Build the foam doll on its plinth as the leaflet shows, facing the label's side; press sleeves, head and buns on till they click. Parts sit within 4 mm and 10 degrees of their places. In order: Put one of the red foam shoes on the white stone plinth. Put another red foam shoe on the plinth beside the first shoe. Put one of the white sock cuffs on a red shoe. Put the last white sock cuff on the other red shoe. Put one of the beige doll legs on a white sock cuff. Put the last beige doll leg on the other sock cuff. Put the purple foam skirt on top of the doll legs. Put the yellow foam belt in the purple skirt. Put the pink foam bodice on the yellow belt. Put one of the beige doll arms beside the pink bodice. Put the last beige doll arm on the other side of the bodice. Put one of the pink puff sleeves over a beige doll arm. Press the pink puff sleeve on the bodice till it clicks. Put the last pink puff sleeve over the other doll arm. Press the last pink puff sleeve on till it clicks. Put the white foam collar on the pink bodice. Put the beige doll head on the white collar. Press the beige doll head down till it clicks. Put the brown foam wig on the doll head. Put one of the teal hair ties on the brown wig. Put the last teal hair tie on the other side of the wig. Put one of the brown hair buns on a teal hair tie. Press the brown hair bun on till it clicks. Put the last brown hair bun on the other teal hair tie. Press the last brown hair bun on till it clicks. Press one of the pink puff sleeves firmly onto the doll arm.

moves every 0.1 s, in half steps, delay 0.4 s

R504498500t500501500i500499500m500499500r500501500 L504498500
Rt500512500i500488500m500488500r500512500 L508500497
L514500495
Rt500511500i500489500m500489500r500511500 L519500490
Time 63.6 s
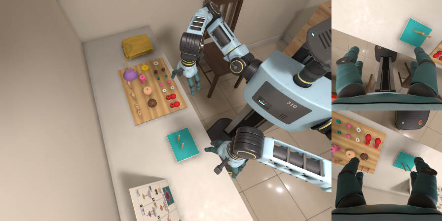C563 R522655364500600500568500427112t519434631i519566631m481566631r481434631e549618433 L555660277500600500432500573112t519566631i519434631m481434631r481566631e628617256

Rt500510499i500490499m500490499r500510499 L525500486
Rt500511500i500490500m500490500r500510500 L531500482
Rt500511500i500489500m500489500r500511500 L536500477
Rt500512500i500489500m500489500r500511500 L546500472
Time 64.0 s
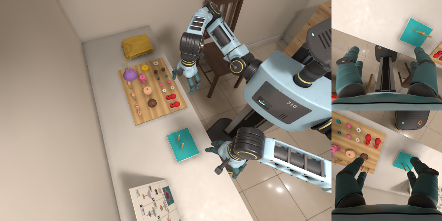C563 R522655364500600500568500427093t519446631i519555632m481555632r481445632e549618433 L556660276500600500432500573112t519566631i519434631m481434631r481566631e629617255

Rt500512500i500489500m500489500r500511500 L556500468
Rt500512500i500489500m500489500r500511500 L565500461
Rt500505500i500489500m500489500r500511500 L575500454
Rt500505500i500495500m500495500r500505500 L584502447
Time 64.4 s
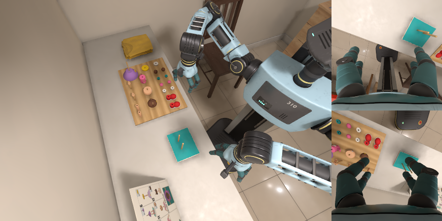C563 R522655364500600500568500427065t519461631i519542631m481542631r481458631e549618433 L562661272500600500432500573112t519566631i519434631m481434631r481566631e634617251

Ri500495500m500495500r500505500 L594502443
Rt500505499i500494499m500494499r500506499 L604502438
Rt500511497i500484496m500484496r500516496 L611502433e608516464
Rt500499500i500499500m500499500r500501500 L615502429e614518471
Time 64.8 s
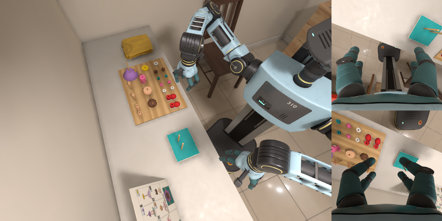C563 R522655364500600500568500427047t519469631i519532632m481532632r481468632e549618433 L572661266499600500432500573112t519566631i519434631m481434631r481566631e644618245

Rt500497501 L619502427
L619504425
L619504425
L615504427
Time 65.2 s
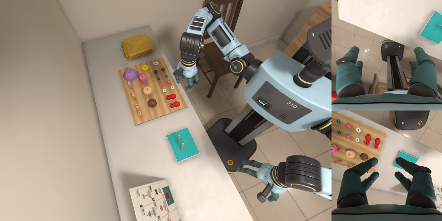C563 R522654364500600500568500427029t519477630i519522630m481522630r481478630e549618433 L588661256499600500432499573112t519566631i519434631m481434631r481566631e662621238

L611502431
L605502436
L598502440
L588502447
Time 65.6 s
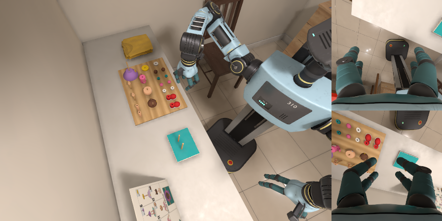C563 R522654364500600500568500427041t519471631i519529631m481529631r481471631e549618433 L606662244499600500432499573112t519566631i519434631m481434631r481566631e680627236

L577502454
L565502461
L556502466
L546500472
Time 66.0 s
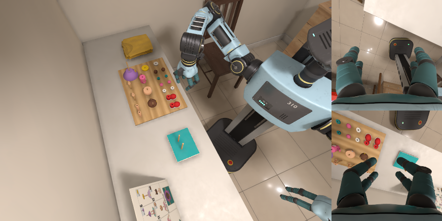C563 R522654364500600500568500427041t519471631i519529631m481529631r481471631e549618433 L622662234499600500432499573112t519566631i519434631m481434631r481566631e694633238

L538500477
L531500484
L527500486
L519500490
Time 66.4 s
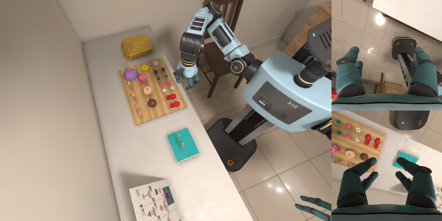C563 R522654364500600500568500427041t519471631i519529631m481529631r481471631e549618433 L631663228499600500432499573112t519566631i519434631m481434631r481566631e701637240

hold
hold
hold
hold
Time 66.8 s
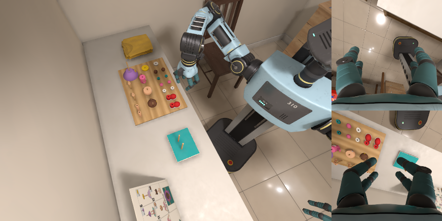C563 R522654364500600500568500427041t519471631i519529631m481529631r481471631e549618433 L635663225500600500432500573112t519566631i519434631m481434631r481566631e704639241

hold
hold
R502498504 L502498504
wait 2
L502498502
R502500502
hold
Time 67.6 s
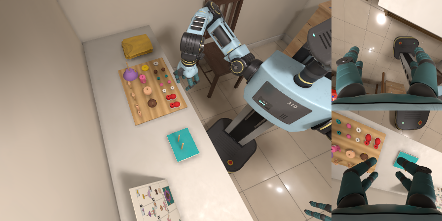C563 R522654364500600500568500427041t519471631i519529631m481529631r481471631e549618433 L636663225500600500432500573112t519566631i519434631m481434631r481566631e704639241

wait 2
R500502504498496500500
R497506508494490498500e501514508
R491514511490482495500e499526516
R487522513485472493500e498538520
R485530509481462491500e494550521
R486538503475450492500e492562521
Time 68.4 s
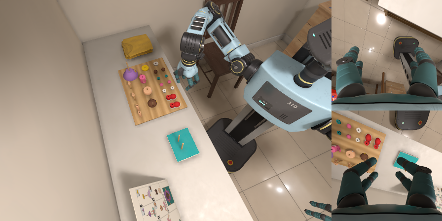C563 R522655364500600499570499428041t519471631i519529631m481529631r481471631e549619433 L636663225500600500432500573112t519566631i519434631m481434631r481566631e704639241

R489546491471438492500e485572515
R492552477468426496500e476578504
R499556458466414501500e465582491
R505556439464402505500e456580477
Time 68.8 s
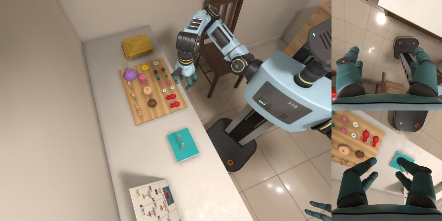C563 R520658365505600492579491440041t519471631i519529631m481529631r481471631e548627437 L636663225500600500432500573112t519566631i519434631m481434631r481566631e704639241

R516552421465390509500e449574460
R523548406465382517500e441566442
R532540397470376522500
R538534395472372528500e435556413
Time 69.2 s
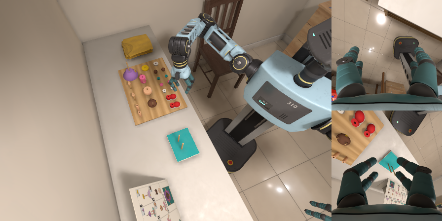C563 R519666361514596478596481479041t519471631i519529631m481529631r481471631e544639437 L636663225500600500432500573112t519566631i519434631m481434631r481566631e704639241

R542526396479370534500e448488420 Le500500502
R541520405483372539500e456450423 Le498500500
R536516419489376543500e464428425
R525514436498380546500e472424428
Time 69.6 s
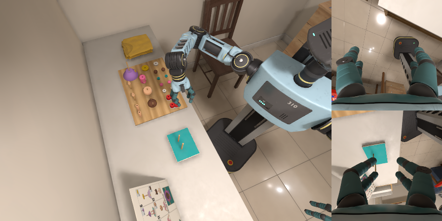C563 R523675344524593473585493552041t519471631i519529631m481529631r481471631e534651426 L636663225500600500432500573112t519566631i519434631m481434631r481566631e704639241

R513510455503394544500e483424437
R502506470507408542500e492426444
R492502481511422537500e499430456
R487500491513436533500e503438466
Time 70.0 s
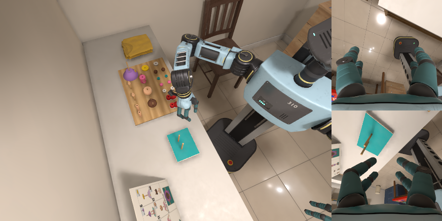C563 R528678331521596481540510591041t519471631i519529631m481529631r481471631e527643413 L636663225500600500432500573112t519566631i519434631m481434631r481566631e704639241

R486498497512450527500e506448473
R486498501510464521500e507460481
R490498503507476513500e505474488
Re504486494
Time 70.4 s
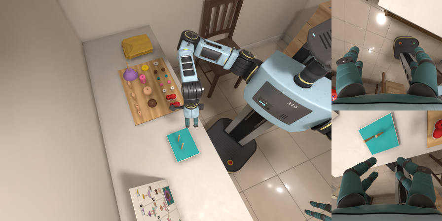C563 R528679326504600494483507598041t519471631i519529631m481529631r481471631e526632405 L636663225500600500432500573112t519566631i519434631m481434631r481566631e704639241

hold
hold
hold
hold
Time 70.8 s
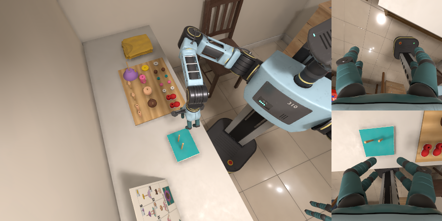C563 R526679325496600498466500594041t519471631i519529631m481529631r481471631e527627403 L636663225500600500432500573112t519566631i519434631m481434631r481566631e704639241

B501498496
B503493484
B507486466
B510480450
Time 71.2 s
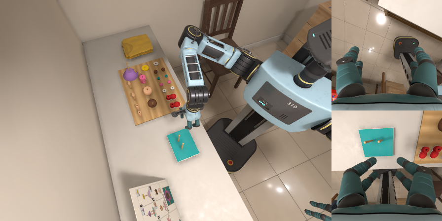C563 R526679326495600499466500594041t519471631i519529631m481529631r481471631e527627403 L636663225500600500432500573112t519566631i519434631m481434631r481566631e704639241

B512475439
B512472434
B512472434
B511475440
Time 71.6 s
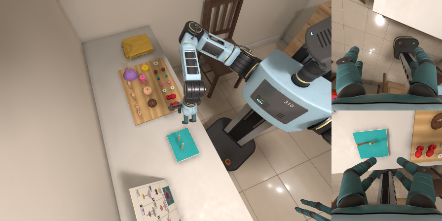C563 R519679338495600499474499597041t519471631i519529631m481529631r481471631e526627415 L620663228500600500438500579112t519566631i519434631m481434631r481566631e688639238

B509480451
B506486467
B503493484
hold
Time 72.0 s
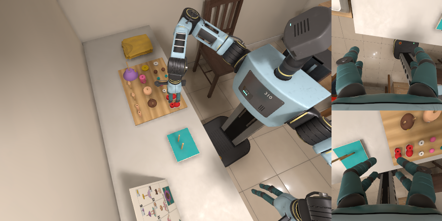C563 R505679368495600500493500600041t519471631i519529631m481529631r481471631e528627441 L584663241500600500454500589112t519566631i519434631m481434631r481566631e655639237

hold
hold
hold
hold
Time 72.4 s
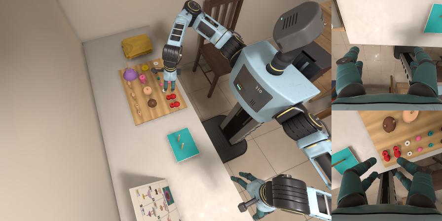C563 R503679378495600500499500600041t519471631i519529631m481529631r481471631e530627450 L574663247500600500460500592112t519566631i519434631m481434631r481566631e643639238

hold
hold
hold
R503502501 L503502501
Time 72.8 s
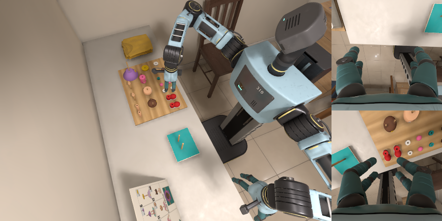C563 R503679377495600500499500600041t519471631i519529631m481529631r481471631e530627450 L574663246500600500460500592112t519566631i519434631m481434631r481566631e644639238

R501514502e499514498 L501514502e497514499
R501532502e499532498 L501530502e497532499
R501550502e499550498 L501550502e500548500
R503564501e497560499 L501564502e500560500
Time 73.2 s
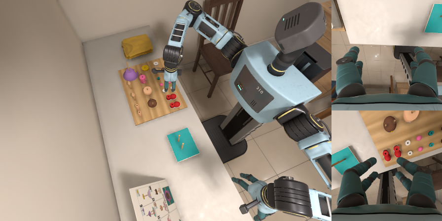C563 R503679377495600500499500600041t519471631i519529631m481529631r481471631e530627450 L574663246500600500460500592112t519566631i519434631m481434631r481566631e644639238

R503566501e497560499 L503566501e502560499
R503560501e497556499 L503560501e500556500
R501554502e499552498 L503554501e500552500
R501552502e499554498 L501552502e498552501
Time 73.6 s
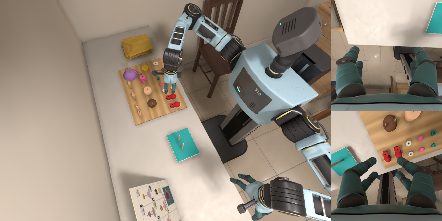C563 R503686377495600500499500600041t519471631i519529631m481529631r481471631e530633450 L574670246500600500460500592112t519566631i519434631m481434631r481566631e644645238

R501550502e499554498 L501548502e496552500
R503538501e501550497 L501538502e494548501
R503522501
hold
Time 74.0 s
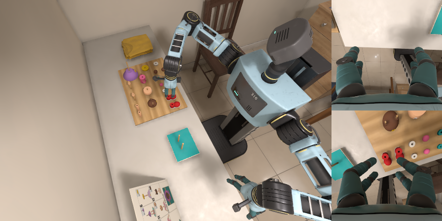C563 R503695377495600500499500600041t519471631i519529631m481529631r481471631e530642450 L574679246500600500460500592112t519566631i519434631m481434631r481566631e644654238

hold
hold
hold
hold
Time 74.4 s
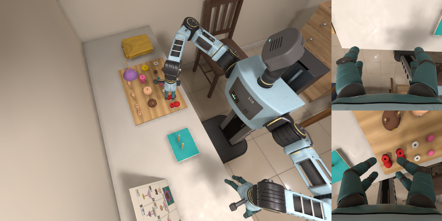C563 R503700377495600500499500600041t519471631i519529631m481529631r481471631e530648450 L574684246500600500460500592112t519566631i519434631m481434631r481566631e643660238

E512496
R501500502 E538487
E568477
E588471
E587471
E564479
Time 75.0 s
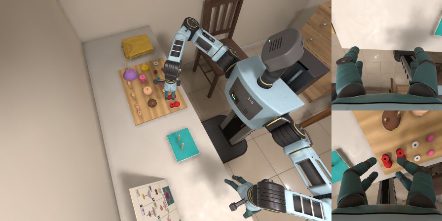C563 R503700377495600500499500600041t519471631i519529631m481529631r481471631e530648450 L574684246500600500460500592112t519566631i519434631m481434631r481566631e643660238

hold
hold
hold
hold
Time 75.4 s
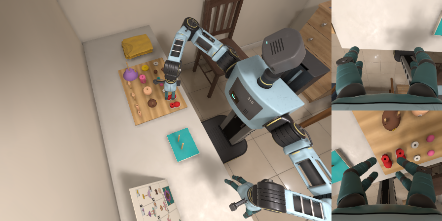C563 R503700377495600500499500600041t519471631i519529631m481529631r481471631e530648450 L574684246500600500460500592112t519566631i519434631m481434631r481566631e643660238

hold
hold
R512512498
R520528497
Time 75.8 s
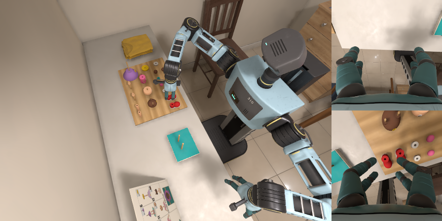C563 R503700377495600500499500600041t519471631i519529631m481529631r481471631e530648450 L574684246500600500460500592112t519566631i519434631m481434631r481566631e643660238

R526554493
R524576493
R510590492500498500500
R492592496
R480574497
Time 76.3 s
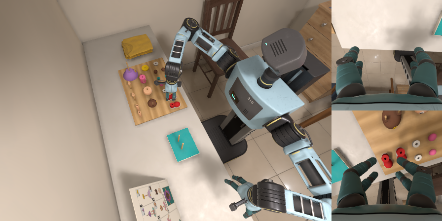C563 R506706376495600500499500600041t519471631i519529631m481529631r481471631e530649450 L574684246500600500460500592112t519566631i519434631m481434631r481566631e643660238

R476554501e490512492
R484530502498500502500
hold
hold
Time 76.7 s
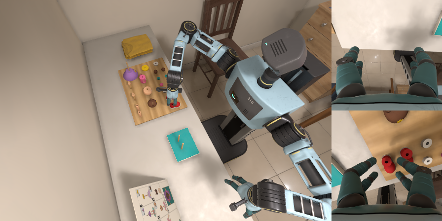C563 R505718375495600501498499600041t519471631i519529631m481529631r481471631e527653448 L574684246500600500460500592112t519566631i519434631m481434631r481566631e643660238

hold
hold
hold
hold
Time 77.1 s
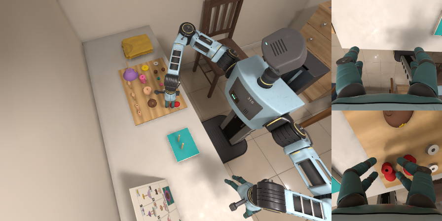C563 R503722375495600500498500600041t519471631i519529631m481529631r481471631e527654448 L574684246500600500460500592112t519566631i519434631m481434631r481566631e644660238

hold
R500510502
R500522502
R502530502
R502530502
R502522502
hold
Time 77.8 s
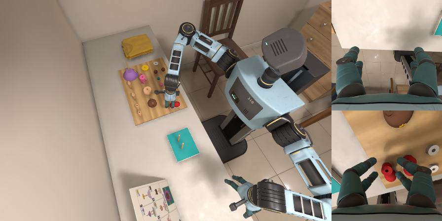C563 R503723375495600500498500600041t519471631i519529631m481529631r481471631e527654448 L574684246500600500460500592112t519566631i519434631m481434631r481566631e644660238

hold
Rt500506500i500494500m500494500r500506500
Rt500503499i500496499m500496499r500504499
Rt500510497i500485496m500485496r500515496
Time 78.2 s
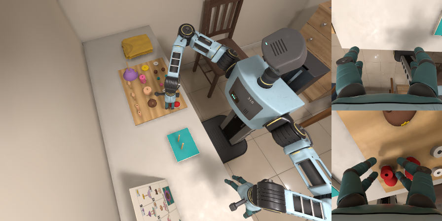C563 R503727375495600500498500600041t519471631i519529631m481529631r481471631e526656447 L574684246500600500460500592112t519566631i519434631m481434631r481566631e644660238

Rt500505500i500495500m500495500r500505500
Ri500496501m500496501r500504501
Rt500502501i500499501m500503501r500497501
Rt500503499i500495498m500494498r500506498
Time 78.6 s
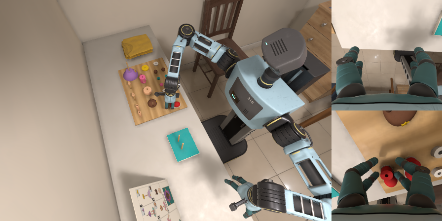C563 R503727375495600500498500600027t519478630i519521630m481521630r481479630e526656448 L574684246500600500460500592112t519566631i519434631m481434631r481566631e644660238

Rt500510496i500483493m500482493r500518493
Rt500518492i500472486m500469486r500531486
Rt500517493i500474487m500469485r500531485
Rt500510496i500484492m500470486r500530486
Rt500491505i500516507m500499501r500500501
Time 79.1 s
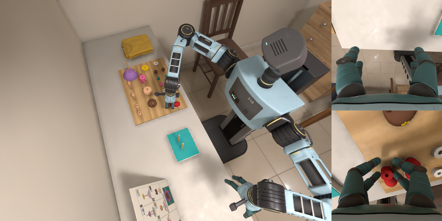C563 R503727375495600500498500600019t519482630i519517630m481521631r481479631e526656448 L574684246500600500460500592112t519566631i519434631m481434631r481566631e644660238

Rt500490505i500517507
hold
Rm500499501r500501501
hold
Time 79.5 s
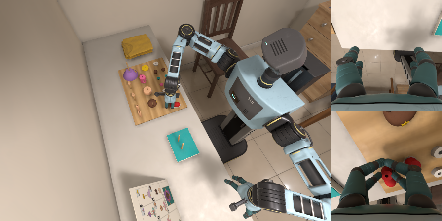C563 R503727375495600500498500600000t519490627i519503625m481518630r481482630e526656448 L574684246500600500460500592112t519566631i519434631m481434631r481566631e644660238

Ri500501500r500502500
hold
Rm500498499r500503499
R502490502
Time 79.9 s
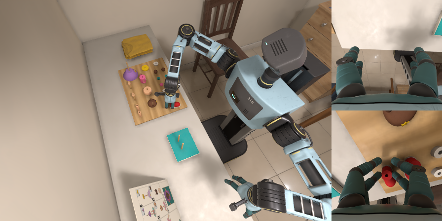C563 R503727375495600500498500600021t519482631i519518631m481519632r481481632e526656448 L574684246500600500460500592112t519566631i519434631m481434631r481566631e644660238

R502472502m500497499
R502444496r500503499
R502416486
R507400464m500496499r500504499e497458470
R510398436e488448444
R515406410m500496498e480446419
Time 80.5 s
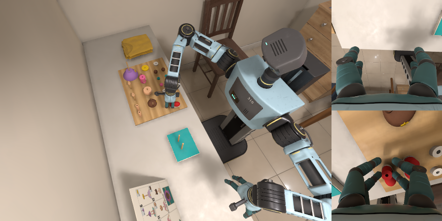C563 R503724375494600500498500600021t519482631i519518631m481520632r481481632e527655448 L574684246500600500460500592112t519566631i519434631m481434631r481566631e644660238

R515416392500502500500m500495498e479448401
R519424385e481454389
R521430381r500505498e487458386
R523436379498502500500m500495498e495462384
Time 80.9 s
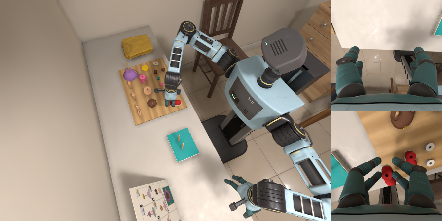C563 R504708367494600500498500600021t519482631i519518631m481519632r481481632e525648441 L574684246500600500460500592112t519566631i519434631m481434631r481566631e644660238

R527446379
R531458379
R535470381
R539482383m500494498
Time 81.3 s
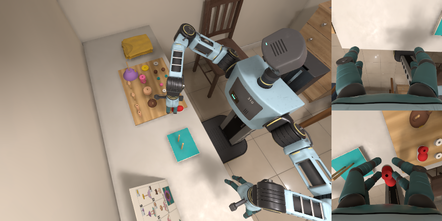C563 R507696346495600501500499600021t519482631i519518631m481519631r481481631e523640423 L574684246500600500460500592112t519566631i519434631m481434631r481566631e644660238

R543494385m500494499
R545500389r500506499
R545506391
R541508405r500506498
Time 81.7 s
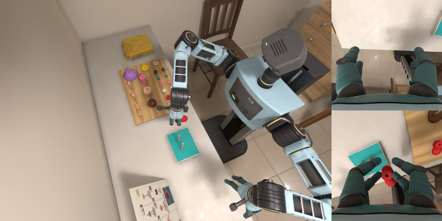C563 R511691329495600501500499600021t519482631i519518631m481519631r481481631e524637405 L574684246500600500460500592112t519566631i519434631m481434631r481566631e644660238

R532506425
R521504451
R513502476m500494498r500506498
Rm500493498
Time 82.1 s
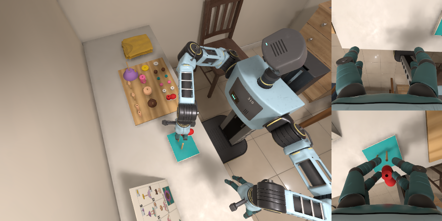C563 R518691311495600501500499600021t519482631i519518631m481519631r481481631e529639387 L574684246500600500460500592112t519566631i519434631m481434631r481566631e644660238

hold
hold
hold
hold
